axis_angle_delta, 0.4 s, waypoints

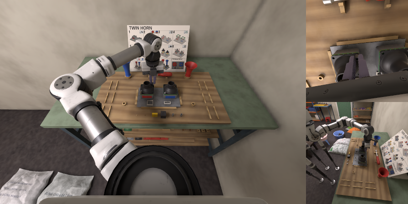R 754 2 959, 0 0 -100, 12 -99 0, 9. Base. Head 0 52. Camera 245 0 1424, 61 0 -79, 0 -100 0

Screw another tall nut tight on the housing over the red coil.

position: 0.0 0.0 0.0; rotation: -0.01 0.00 -1.00 1.0; gripper: 2.4
base: -0.1 0.0 0.0
